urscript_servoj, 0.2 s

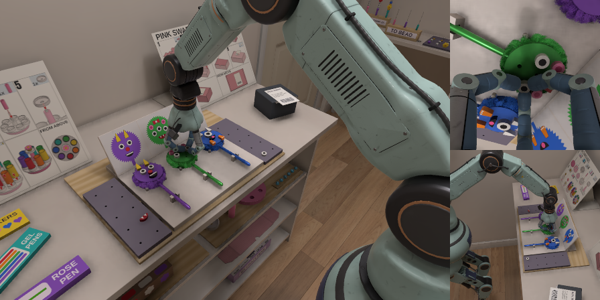R joints 11 42 86 2 44 -5, 540 -112 52, -1 0 -100, 99 -13 -1, 11, tips 0 -15 132, 11 6 132, -12 6 132. Torso joints 272. Base. Camera 60 393 606, 44 -65 -62, -80 -59 4
servoj([0.1972, 0.7410, 1.4971, 0.0412, 0.7740, -0.0959])
rq_move(234)
set_thumb([0.000, -0.015, 0.132])
set_index([0.011, 0.006, 0.132])
set_middle([-0.012, 0.006, 0.132])
set_torso([0.272])
set_base([0.000, 0.000, 0.0000])

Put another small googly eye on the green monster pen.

servoj([0.1964, 0.7416, 1.4969, 0.0393, 0.7740, -0.0939])
rq_move(235)
set_thumb([0.000, -0.016, 0.132])
set_index([0.012, 0.006, 0.132])
set_middle([-0.013, 0.007, 0.132])
set_base([0.000, 0.000, 0.0001])
